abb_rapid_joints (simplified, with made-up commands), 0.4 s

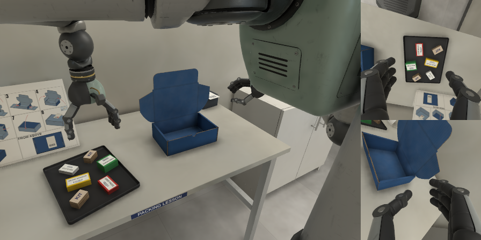R joints -8 -1 35 116 -79 -30 67, 503 -227 204, 72 50 -47, 68 -40 62, 37, tips 0 -28 145, 23 26 147, 0 26 147, -23 27 146. L joints 82 74 -90 117 -84 -5 53, 415 389 243, 0 0 -100, -18 98 0, 108, tips 0 64 145, 23 -61 147, 0 -62 146, -23 -62 147. Torso joints 869. Base. Camera -190 439 577, 76 -43 -48, -48 -88 2
T_ROB_R: MoveAbsJ [-8.0,-1.0,34.7,115.6,-79.1,-29.5,66.9], v10, fine, tool0;
T_ROB_R: g_MoveTo 36.6;
T_ROB_R: Set_thumb [0.0,-27.8,144.9];
T_ROB_R: Set_index [23.0,26.4,146.8];
T_ROB_R: Set_middle [0.0,26.5,146.6];
T_ROB_R: Set_ring [-23.0,26.7,146.3];
T_ROB_L: MoveAbsJ [81.8,74.4,-89.7,117.1,-84.0,-5.4,52.7], v10, fine, tool0;
T_ROB_L: g_MoveTo 107.7;
T_ROB_L: Set_thumb [0.0,63.8,145.0];
T_ROB_L: Set_index [23.0,-61.4,147.2];
T_ROB_L: Set_middle [0.0,-61.6,146.3];
T_ROB_L: Set_ring [-23.0,-62.0,147.0];
Set_torso [868.6];
Set_base [0.0,0.0,0.0];

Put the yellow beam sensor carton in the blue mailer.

T_ROB_R: MoveAbsJ [-8.3,-0.5,34.0,115.7,-78.4,-29.4,67.1], v10, fine, tool0;
T_ROB_R: Set_thumb [0.0,-28.0,144.9];
T_ROB_R: Set_index [23.0,26.9,146.8];
T_ROB_R: Set_middle [0.0,26.3,146.6];
T_ROB_R: Set_ring [-23.0,27.0,146.4];
T_ROB_L: MoveAbsJ [83.2,74.8,-93.5,115.5,-80.7,-6.0,57.0], v40, fine, tool0;
T_ROB_L: g_MoveTo 105.2;
T_ROB_L: Set_thumb [0.0,61.8,145.0];
T_ROB_L: Set_index [23.0,-61.8,147.1];
T_ROB_L: Set_middle [0.0,-59.6,146.3];
T_ROB_L: Set_ring [-23.0,-62.4,147.0];
Set_base [0.1,0.2,0.0];
